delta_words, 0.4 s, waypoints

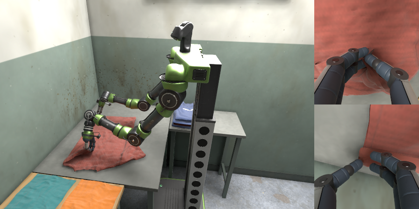R -527 880 1546, -40 92 3, 24 14 -96, 12, tips 0 -15 143, 12 15 147, -12 12 147. L -440 879 1031, 0 100 0, -21 0 -98, 0, tips 0 5 146, 12 -5 148, -12 -5 147. Base. Camera 1760, 1 46 89, 100 -2 0

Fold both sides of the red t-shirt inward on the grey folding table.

R left 4 down 8 near 8 tipaway 2 ccw 13 tipright 8 open 26t500487502i500511500m500516501 L right 0t500468478i500528483m500525485 B500500500
